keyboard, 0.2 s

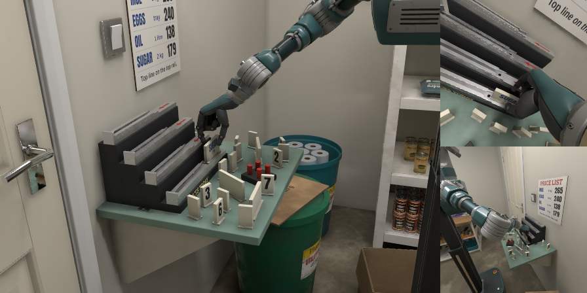R -42 440 1148, -11 98 -16, -92 -4 39, 19, tips 15 23 124, 15 71 125, 6 43 70, -10 40 61, -22 40 56. Base. Camera 1331, -1 37 93, 100 4 0

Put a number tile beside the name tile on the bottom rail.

> d21 r19 w24 i2 q12 l1 middle 0 0 1 ring 0 0 2
